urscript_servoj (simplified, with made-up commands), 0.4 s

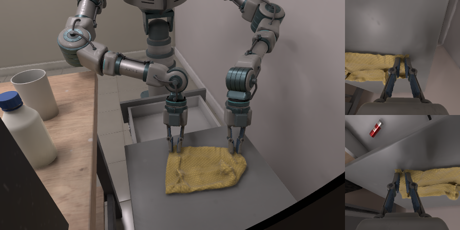R joints 77 22 -90 83 50 -78 91, 591 -102 619, 29 -14 -95, 41 91 -1, 13. L joints 80 19 -91 68 63 -60 38, 656 78 619, 31 -10 -95, 29 96 -1, 11. Torso joints 211. Camera 1078 -239 1139, -76 21 -61, 29 96 -3
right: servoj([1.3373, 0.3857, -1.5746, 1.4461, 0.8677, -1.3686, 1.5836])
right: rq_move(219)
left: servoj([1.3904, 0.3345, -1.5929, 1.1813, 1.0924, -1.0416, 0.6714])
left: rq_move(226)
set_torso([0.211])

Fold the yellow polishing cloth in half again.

right: servoj([1.3351, 0.3677, -1.5745, 1.4214, 0.8673, -1.3633, 1.5785])
right: rq_move(243)
left: servoj([1.3999, 0.3238, -1.6171, 1.1793, 1.0982, -1.0322, 0.6973])
left: rq_move(255)
